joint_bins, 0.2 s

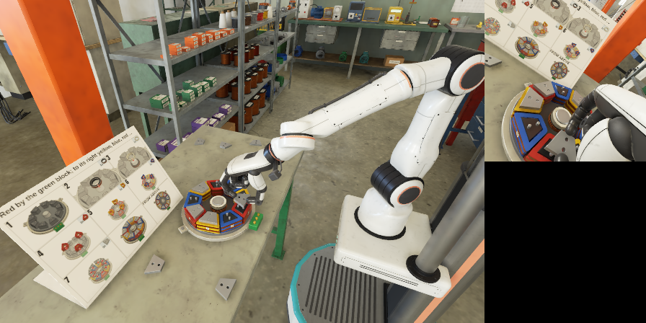R joints -34 -10 126 -47 41 50, 503 228 75, 3 4 -100, 100 -3 3, 19, tips 24 38 155, 24 93 156, 9 64 89, -14 60 79, -31 59 73. Torso joints 353. Base. Camera 264 788 660, 32 -75 -58, -92 -39 0

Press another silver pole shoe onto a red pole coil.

126 129 130 128 124 131 7 128 128 128 128 128 128 128 128 128 128 128 128 128 128 128 128 128 128 128
